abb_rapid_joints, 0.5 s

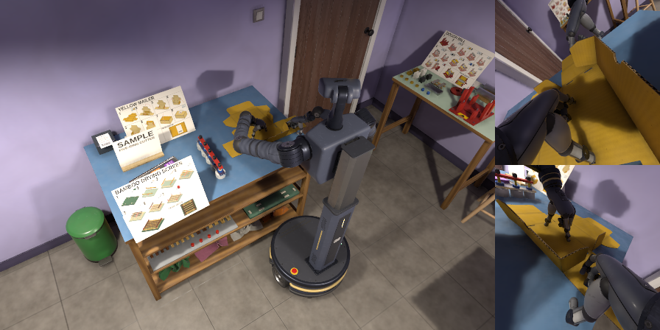R joints 19 42 -33 106 52 -53 16, 503 -154 841, -5 31 -95, 92 39 7, 32, tips 15 14 108, 16 79 109, 6 44 74, -10 40 66, -21 39 60. L joints 64 19 -78 58 99 -54 -57, 608 30 832, 2 -2 -100, -14 99 -2, 70, tips 14 13 121, 15 -101 125, 6 -43 74, -10 -40 66, -21 -39 59. Torso joints 723. Base. Camera -803 984 2397, 58 -35 -74, -52 -85 0
T_ROB_R: MoveAbsJ [18.5,41.7,-33.1,106.2,52.1,-53.2,16.0], vmax, fine, tool0;
T_ROB_R: g_MoveTo 31.9;
T_ROB_R: Set_thumb [15.5,14.5,108.1];
T_ROB_R: Set_index [15.6,78.9,109.0];
T_ROB_R: Set_middle [6.2,43.7,74.5];
T_ROB_R: Set_ring [-9.7,40.1,66.3];
T_ROB_R: Set_little [-21.3,39.0,59.7];
T_ROB_L: MoveAbsJ [64.1,18.9,-78.4,57.8,99.1,-53.6,-56.8], vmax, fine, tool0;
T_ROB_L: g_MoveTo 70.3;
T_ROB_L: Set_thumb [14.0,13.2,121.2];
T_ROB_L: Set_index [15.0,-101.2,125.2];
T_ROB_L: Set_middle [6.3,-43.1,74.4];
T_ROB_L: Set_ring [-9.9,-39.7,66.5];
T_ROB_L: Set_little [-21.5,-38.7,59.5];
Set_torso [723.2];
Set_base [0.0,0.0,0.0];

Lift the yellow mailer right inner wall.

T_ROB_R: MoveAbsJ [18.6,45.8,-29.5,112.8,42.0,-60.3,27.6], vmax, fine, tool0;
T_ROB_R: Set_thumb [15.4,14.4,108.0];
T_ROB_R: Set_index [15.4,79.0,109.1];
T_ROB_R: Set_middle [6.2,43.3,74.5];
T_ROB_R: Set_ring [-9.8,40.2,66.0];
T_ROB_R: Set_little [-21.0,39.3,59.9];
T_ROB_L: MoveAbsJ [63.0,17.9,-78.9,55.3,99.1,-53.9,-58.2], vmax, fine, tool0;
T_ROB_L: g_MoveTo 55.6;
T_ROB_L: Set_thumb [16.9,8.3,123.3];
T_ROB_L: Set_index [17.0,-93.3,127.1];
T_ROB_L: Set_middle [6.3,-43.1,74.3];
T_ROB_L: Set_ring [-10.3,-39.9,66.7];
T_ROB_L: Set_little [-21.3,-38.6,59.4];
Set_torso [722.2];
